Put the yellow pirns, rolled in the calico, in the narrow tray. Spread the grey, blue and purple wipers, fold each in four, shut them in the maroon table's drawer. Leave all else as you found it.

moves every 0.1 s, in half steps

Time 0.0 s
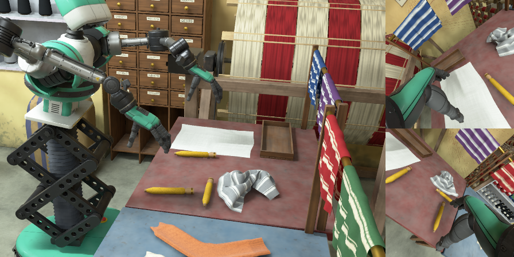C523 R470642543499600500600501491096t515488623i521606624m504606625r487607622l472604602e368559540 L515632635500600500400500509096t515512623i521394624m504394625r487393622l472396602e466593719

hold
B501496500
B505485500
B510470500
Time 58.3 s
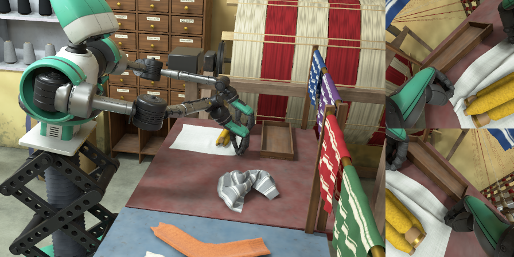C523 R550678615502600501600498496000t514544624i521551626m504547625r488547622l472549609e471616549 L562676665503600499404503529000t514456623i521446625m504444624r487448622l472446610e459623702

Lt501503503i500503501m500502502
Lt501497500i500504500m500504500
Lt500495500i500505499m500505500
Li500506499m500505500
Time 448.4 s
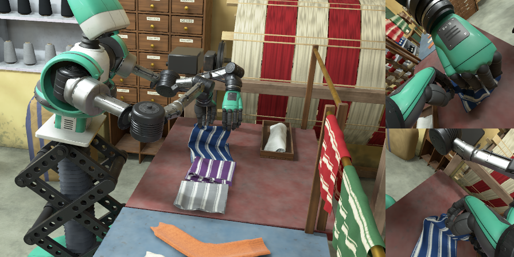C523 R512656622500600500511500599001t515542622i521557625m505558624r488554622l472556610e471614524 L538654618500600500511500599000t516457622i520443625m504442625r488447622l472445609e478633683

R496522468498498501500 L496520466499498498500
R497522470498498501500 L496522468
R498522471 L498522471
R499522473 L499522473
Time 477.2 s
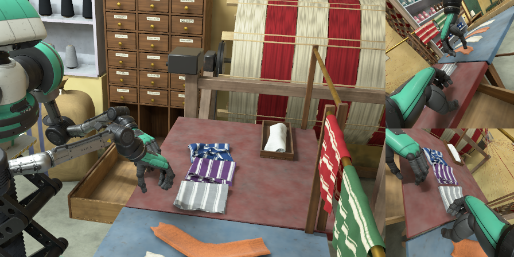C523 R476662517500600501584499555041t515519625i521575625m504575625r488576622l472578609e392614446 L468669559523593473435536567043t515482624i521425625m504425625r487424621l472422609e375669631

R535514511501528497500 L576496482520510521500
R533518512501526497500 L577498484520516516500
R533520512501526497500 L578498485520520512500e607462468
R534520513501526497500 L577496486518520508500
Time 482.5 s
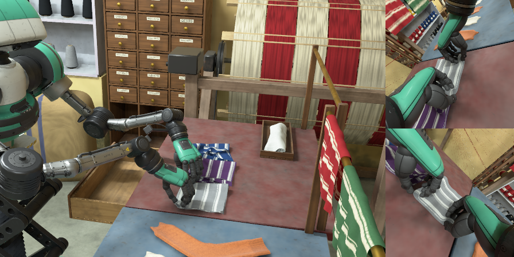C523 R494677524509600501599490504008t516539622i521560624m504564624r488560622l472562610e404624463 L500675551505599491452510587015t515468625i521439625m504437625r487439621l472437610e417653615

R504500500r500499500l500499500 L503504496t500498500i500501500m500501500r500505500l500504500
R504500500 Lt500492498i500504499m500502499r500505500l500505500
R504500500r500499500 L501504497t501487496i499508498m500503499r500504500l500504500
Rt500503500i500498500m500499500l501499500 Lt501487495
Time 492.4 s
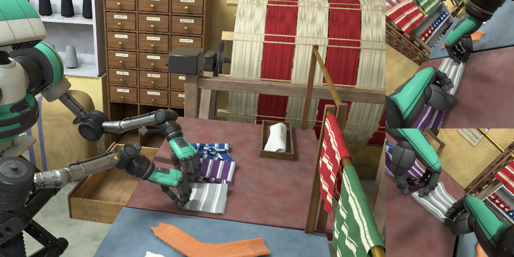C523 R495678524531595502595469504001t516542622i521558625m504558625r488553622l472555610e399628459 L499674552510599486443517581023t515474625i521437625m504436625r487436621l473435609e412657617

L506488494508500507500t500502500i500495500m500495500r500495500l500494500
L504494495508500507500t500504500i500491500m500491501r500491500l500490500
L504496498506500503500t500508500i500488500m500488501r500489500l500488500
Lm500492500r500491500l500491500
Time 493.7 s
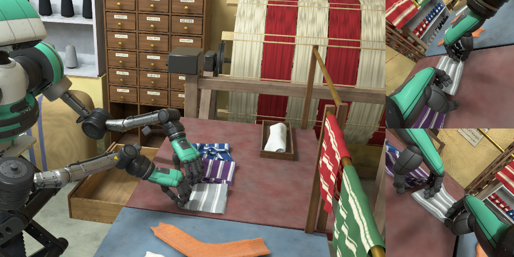C523 R495678524531595502595469504001t516542622i521558625m504558625r488553622l472555610e399628459 L499675551506600493443509581046t515483625i521423626m504423625r487422621l473420609e415654615

L502512499
R502504499 L500512500
L500512500t500497500i500501500r500502500l500502500
L502514499498500501500i500502500m500501500
L503512496t500496500i500503500m500503500r500502500l500502500
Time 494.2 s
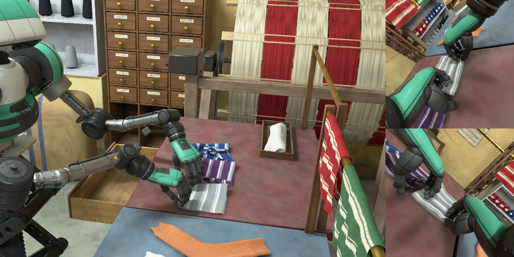C523 R495677524531595502595469504001t516542622i521558625m504558625r488553622l472555610e399628459 L500675551506600493443509581046t515484625i521423626m504423625r487423621l473422609e415654615

L504514495497500499500t500495500i500502500m500501500r500506500l500505500
L504514495t501490498i500503499m500501499
L504514495496500497500t501484497i500505499m500502499l500504500
L504514495t501485498i500504499
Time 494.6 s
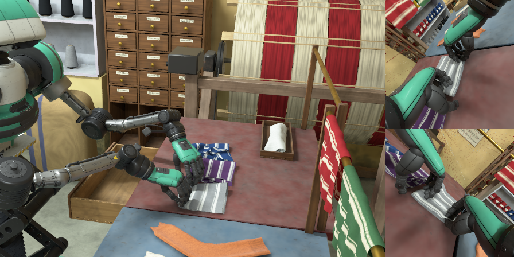C523 R495678524531595502595469504001t516542622i521558625m504558625r488553622l472555610e399628459 L500675550506600493443510581039t515480624i521427625m504425625r487429621l472426609e416654614

L504512495495500498500t501487498i500504500m500503500r500501500l500501500e495502507
L504510495495500498500t501494500r500502500l500502500
L504510498496500497500t501493499i500504500m500503500r500503500l500503500
L503510496496500497500t500493499i500505499m500504500r500504500l500504500
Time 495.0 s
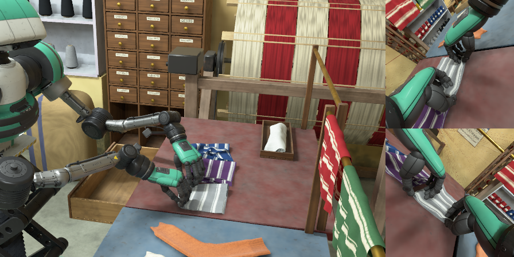C523 R495677524531595502595469504001t516542622i521558625m504558625r488553622l472555610e399628459 L501676550507599490443512581025t516470622i521432625m504429625r488431621l472428609e415654615

L503510496496500497500t500492499i500505499m500504500l500504500
L504510495494500497500i500504499m500504500r500503500l500503500
L503508496494500497500t500496500i500504500m500503500r500503500l500503500
L503508496494500497500t500496500i500504500m500503500r500504500l500503500
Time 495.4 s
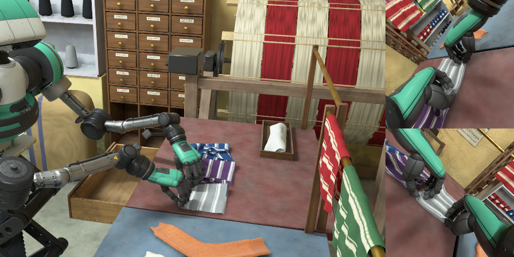C523 R495678524531595502595469504001t516542622i521558625m504558625r488553622l472555610e399628459 L501676549510599487443517581012t516462621i521437624m504433624r488434621l472433609e414655615

L503508496495500496500m500503500l500503500
L503508496495500496500t500496499i500504499m500504499r500504500l500504500
L503508496493500495500
L503508496491500496500t500497499i500504499m500503500r500503500l500503500
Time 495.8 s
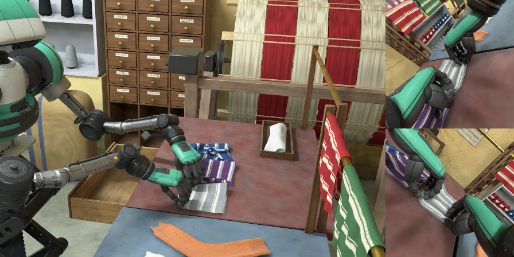C523 R495678523531595502595469504001t516542622i521558625m504558625r488553622l472555610e399628459 L502676548513598483444522580005t516459621i521440624m504437624r488438621l472437609e413656615

hold
L502508499r500502500
Lt500497500m500502500r500502500l500501500
Li499503500
Ll500501500
Lt500496499m500502500r500502500l500502500
Lt500495499i500504499m500503500r500503500
Ll501502500
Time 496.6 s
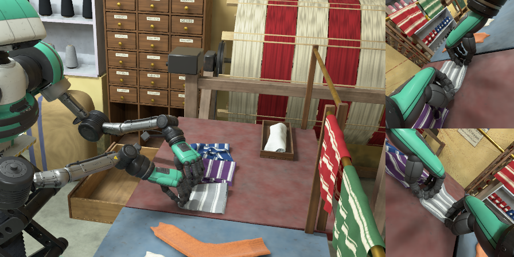C523 R495677523531595502595469504001t516542622i521558625m504558625r488553622l472555610e399628459 L502676548514597480444525579002t516457622i521441624m504440625r487443622l472441609e412657616

Li500505499
Lt500494498m500503499r500502500l500502500
Li500506499
Lm500503499
Li500506498r500501500l500501500
Lt500493498r500501500
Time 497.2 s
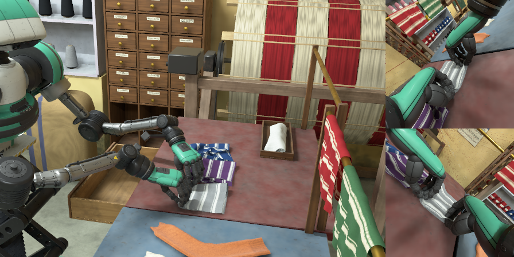C523 R495677524531595502595469504001t516542622i521558625m504558625r488553622l472555610e399628459 L502676548514597480444525579000t516457622i521442625m504442624r487445622l472443609e412657616

Lm500502500
R502502499 L501506502
R501498497 L500504500r500501500l500501500
R499492498 L498498501i499507498m500503499
R497486499 L496490502t500493497
R494476501 L496478502
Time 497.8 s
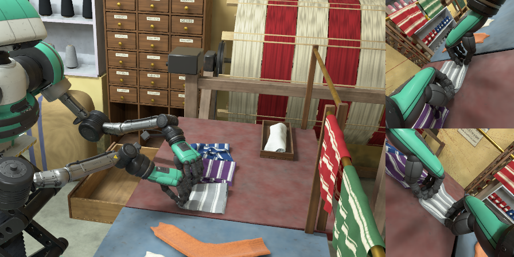C523 R495676523531595502595469504001t516542623i521558625m504558625r488553622l472555610e398628459 L502675548514597480444524579000t516457622i520442625m504443625r487446622l472444609e412657616

R492470502499500503500 L495470503i500507498r500501500l500501500
R491466505500500504500 L494464506502500504500
R491466505501500506500 L492464506501500506500
R493468504501500506500 L494464506501500506500
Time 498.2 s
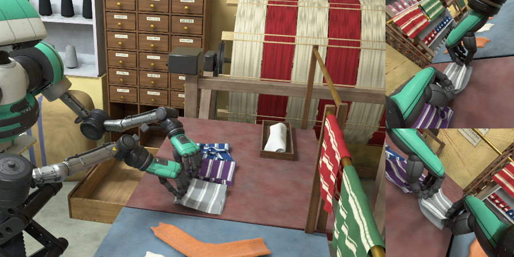C523 R493670524528596502596472504001t516542623i521558625m504558625r488553622l472555610e399625458 L500669549512597481443523579000t516457622i521443625m504443624r487447622l472445609e414655617

R495474503i500493498 L494470506500500504500
R495482503502500504500 L496478505
R496488502 L496488505501500502500
Rt500509497 L498494501501500502500
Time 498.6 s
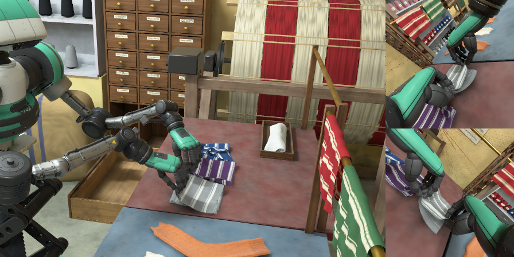C523 R492666524526597503597474503001t516542623i521558625m504558625r488553622l472555610e399623457 L499664550510598481443521579000t516457622i521443625m504445624r487447622l472445609e415654617

Ri499493497
Rm500496499r500499500
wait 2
Ri500492498
L498500501
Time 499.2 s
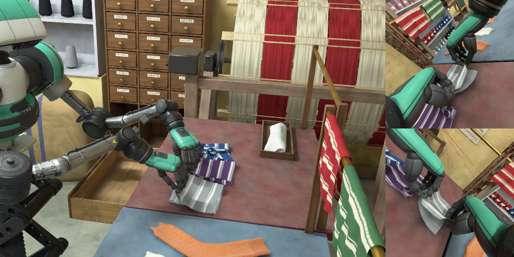C523 R492666524526597503597474503000t516542623i521558625m504557625r488552622l472555610e399623457 L499664549509598481443521579000t516457622i521443625m504445624r487447622l472445609e415654617

R498506501499500498500 L498504501
R495512503499502498500t500510496i500492497l501499500 L496512502499502498500
R491522505498502496500m500496498r500499500e498506501 L495522503500502496500
R491526505500504496500 L493528504499504494500
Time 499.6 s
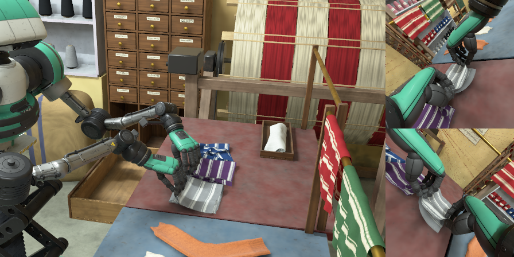C523 R491669525528596501596472503000t516542623i521557625m504557625r488552622l473554610e399624457 L499667550511598481444522580000t516457622i521443625m504445624r487447622l472445609e414655618

R491530505499504494500 L493530504
R491530505498504496500 L495528503498504496500
R491528505498504496500 L496526502499504498500
R492524502 L496522502499504498500
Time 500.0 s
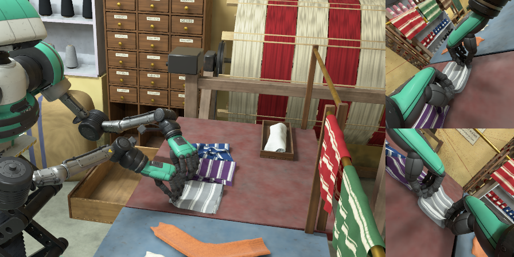C523 R489675526530595500595470500000t516542623i521557625m504557625r488551622l473554610e398627458 L498673550513597480447524581000t516457622i521443625m504445624r487447622l472445609e411657619

R494518501499502498500 L496518502499504498500
R497510499500502500500r500501500 L498512501
R496504502500502504500t500504498i499497498m500499499r500504500l499503500 L500504500499504498500
R494500501500502509500t499496501i500501500m500502500r500508500l499507500
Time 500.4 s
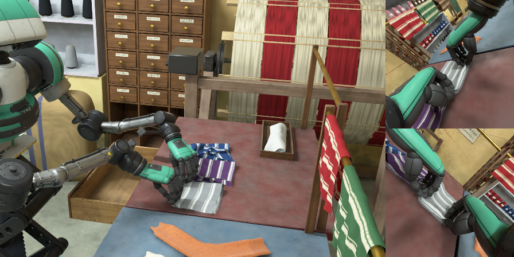C523 R488677526529596500596471499001t516541623i521557625m504557625r488553622l472555610e398629459 L497675550513597479449525583000t516457622i521443625m504445624r487447622l472445609e410658619

R494498501500500509500t499487501i500508500m500508500r500512500l500510500 L501500502499504498500
R494494501501500511500t499490502i500505501m500504501r500507500l500506500 L501500502500506500500
R496488500500500513500t500488501i500510500m500508500r500509500l501507500 L500500500498506501500
R501482502500498513500t500497500i500503500m500502500r500503500 L500500500497504499500
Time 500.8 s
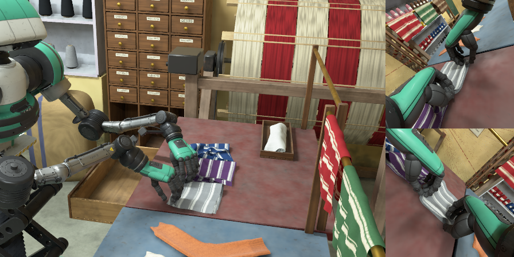C523 R487675526521598500598479499020t515529625i521565625m504565625r488564622l473564610e399627459 L498675550513597478452526584000t516457622i521443625m504445624r487447622l472445609e411657620

R506484503499496514500t500493500i500507500m500507500r500508500l501508500 L500500500497504499500
R511488503499496514500t500498500i500501500m500502500r500502500l500504500 L498500501499506498500
R512492505500498513500t500493500i500506500m500507500r500507500l499508500
R511496503501498511500t500498500i500502500m500502500r500502500l499503500e515484510 L500500500500504500500
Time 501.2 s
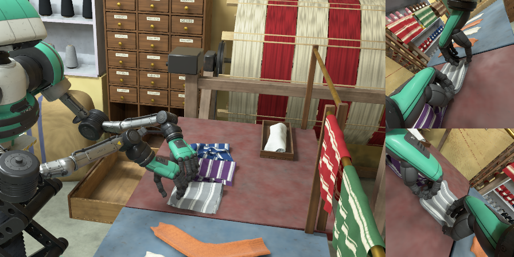C523 R489674527512599500599488501031t515524624i521570625m504570625r488570622l472572610e402625461 L497675551513596476455527585000t516457622i521443625m504445624r487447622l472445609e411657620

R508498502499498507500t500493500i500507500m500507500r500507500l500508500 L500500500498506501500
R507500501500498504500t500492500i500508500m500507500r500508500l500508499
Rm500507500 L500500500499502498500
hold
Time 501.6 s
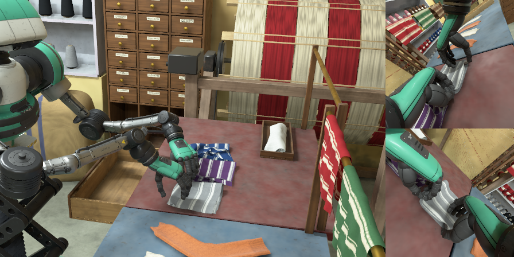C523 R490674527509600500600491502046t515516624i521578625m504578625r488578622l472580609e404623463 L498675550513596475457528586000t516457622i521443625m504445624r487447622l472445609e411657620

Rl500501500
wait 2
R500504504
R498512510500502500500
R499516512
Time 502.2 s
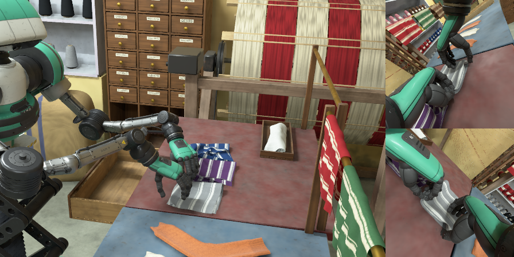C523 R490675528509600500600491502048t515515624i521578625m504578625r488579622l472581609e404623463 L498675550513596475457528586000t516457622i521443625m504445624r487447622l472445609e411657620

R500516504500502500500
R501514502
R500512500
R498510501
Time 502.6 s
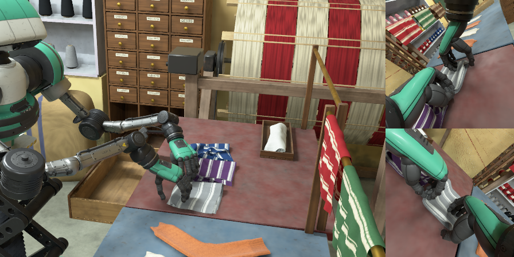C523 R490677529509600500600491501048t514515624i521578625m504578625r488579622l472581609e404625464 L498675550513596475457528586000t516457622i521443625m504445624r487447622l472445609e411657620

Rt501501500i500499500m500499500r500499500l500498500
R500512500t501503500r500494500l500494500
R504512498t502508500i500496500m500498500
R506512499499500498500t502512498i500494499m500497499
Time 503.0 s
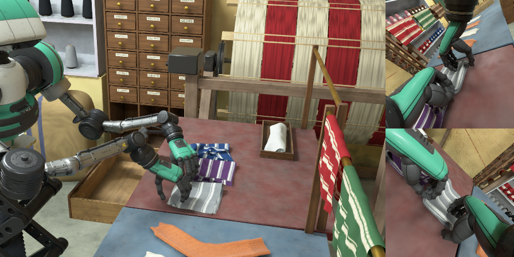C523 R490677529508600500600492501046t514516624i521577625m504577625r488575622l472576609e404625465 L497675550513596475457528586000t516457622i521443625m504445624r487447622l472445609e411657620

Rt502514498i500494499m500496499r500498500l500498500
R508512498500502496500i500495499r500498500l500498500
R506510499500502496500t501510499i500496500m500496500r500497500l500497500
R506508499499500494500t501506500r500496500l500497500
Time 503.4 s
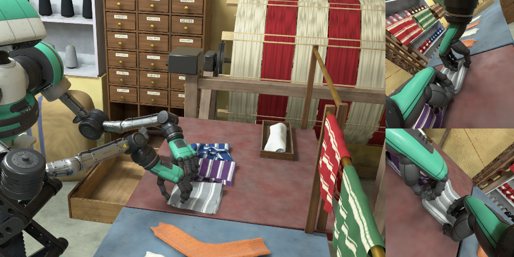C523 R491678529510600500600490500028t515528622i521570624m504573624r488572622l472573609e404625465 L497675550513596475457528586000t516457622i521443625m504445624r487447622l472445609e411657620

R506508499t501507499i500496500m500496500r500496500l500496500
R505508497500500496500t500507499i500495500m500496500r500496500l500496500
R505508497500500496500t500506499m500496500r500497500
R504508498499500494500t500505500i500496500m500496500r500497500l501497500
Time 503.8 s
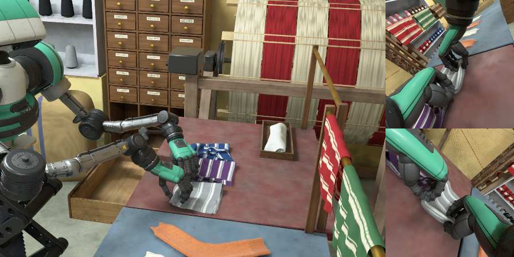C523 R492678529513599500599487501017t516535622i521565625m504569624r488567622l472569609e404626465 L498675551513596475457528586000t516457622i521443625m504445624r487447622l472445609e411657620

R504508498499500494500t500505499i500496499m500496500r500497500l501497500
R504508498500500496500t500505499i500496499m500496500r500496500l500496500
Rr500496500l500496500
Rt499501500
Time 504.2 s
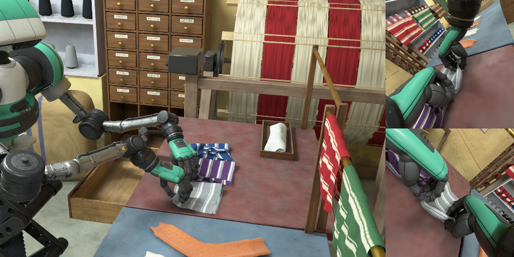C523 R493678529517599500599483501009t517539621i521562624m504565624r488563622l472565609e403626465 L498675550513596475457528586000t516457622i521443625m504445624r487447622l472445609e411657620

R499506498t499499501i500499500l500498500
Rt499497502i500500501r500499500
Rt499499501i500499500r500499500l500499500
R501506497501500497500t500503499i500496499m500497500r500498500l500499500
R502508499499500494500t500504499i500495499m500496500l500498500
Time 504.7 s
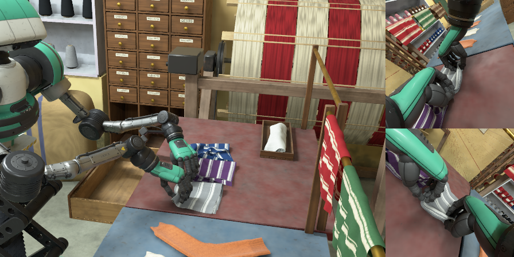C523 R493678529518598500598482501008t517539622i521561624m504563624r488560622l472562609e403627465 L498675551513596475457528586000t516457622i521443625m504445624r487447622l472445609e411657620

R504508498500502491500
R504508498500502491500t500504499r500499500
R504508498500500491500t500505499i500496499m500497500r500498500l500499500
R504508498500500491500l500499500
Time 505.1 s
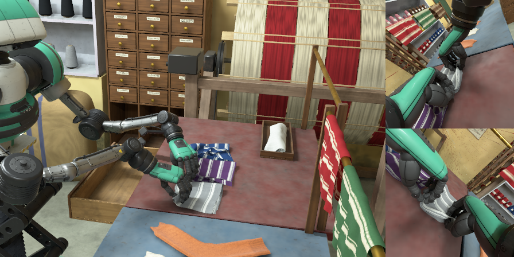C523 R494678529525597500597475501005t517541622i521560624m504561625r488558622l472561609e402628464 L497675551513596475457528586000t516457622i521443625m504445624r487447622l472445609e411657620

R502508499501500493500
Rt500505499i499495499m500497499r500499500l500498500
Rr500499500
Rt500505498r500498500
Rt500506498i500494498l500499500
hold
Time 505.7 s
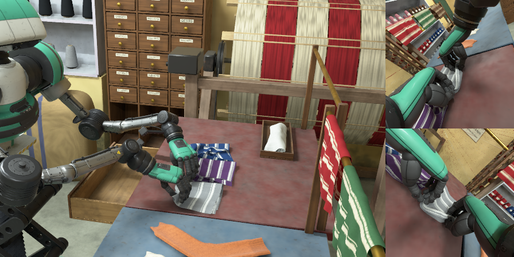C523 R494678529527596501596473500003t516542622i521559625m504559624r488556622l472558609e402629464 L497675550513596475457528586000t516457622i521443625m504445624r487447622l472445609e411657620

Rm501498499
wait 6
R501506497 L500498500
R501504497 L500496500
R499498498 L498492501
R497490499 L496488502501500502500
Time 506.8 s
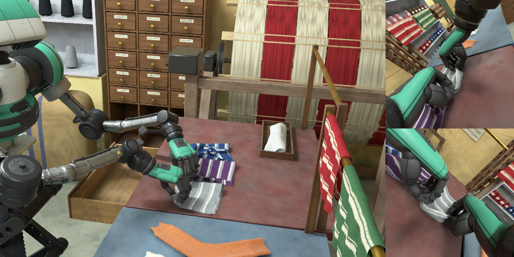C523 R494678529527596501596473500002t517542622i521559624m505559624r488556622l472558609e401629463 L497674551513596475457528586000t516457622i521443625m504445624r487447622l472445609e411657620

R496480500 L494480501
R496472502499500503500e506482494 L492474502500500504500
R495466503500498504500e508478494 L492470502
R493464504501498506500m500498500e505478493 L493470504500498504500
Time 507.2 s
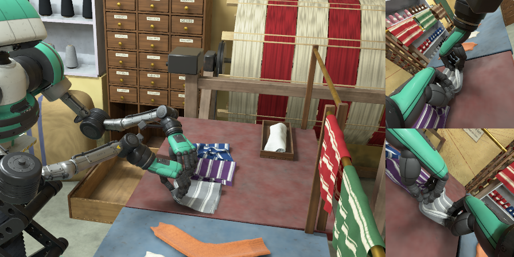C523 R493673529526597500597474501001t517542622i521559624m505559624r488556622l472558609e402626462 L496669551511596476457526586000t516457622i521443625m504445624r487447622l472445609e412656621

R490464503501498506500 L493472504500498504500
R492468502 L493476504502498504500
R494478501502498504500r500499500l500499500 L495482503502500504500
R496486502t500506498 L496490502
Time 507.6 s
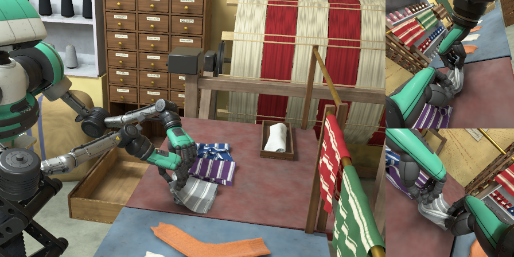C523 R492667530523597501597477502001t517542622i521559624m505558624r488556622l472558609e403623461 L494665552509597477455525586000t515457622i521443625m504445624r487447622l472445609e413655621

R498492501 L498496501
Ri500494499
hold
hold
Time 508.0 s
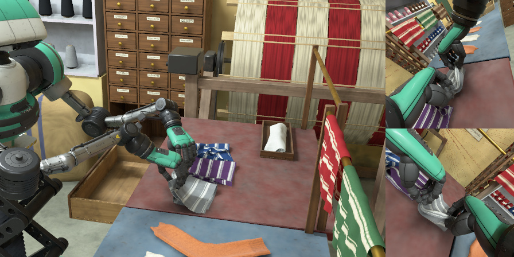C523 R491666530522598502598478502001t517542622i521558625m505558624r488555622l472557609e403623461 L494664552508597477455524586000t515457622i521443625m504445624r487447622l472445609e413655621

Rt500507498m500498499r500499500l501499500
Ri499494498
R497500499 L497500499
R493500499m500497500l500499500 L495500498
R486502499i500493498 L486500499
R477504499498502501500t500508497r500499500 L477502499
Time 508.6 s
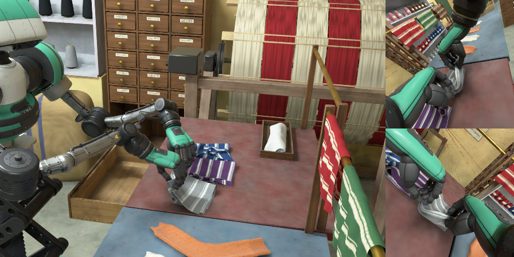C523 R490666529522598502597478502001t516542622i521558625m505557625r488554622l473556609e402623460 L493664552508597477455524586000t515457622i521443625m504445624r487447622l472445609e413655621

R468504499 L469504496
R462506497m500497499l500499500 L464504496500502500500
R460506497500502500500r500499500 L460506497
R460508497i500493498 L460508497500502500500
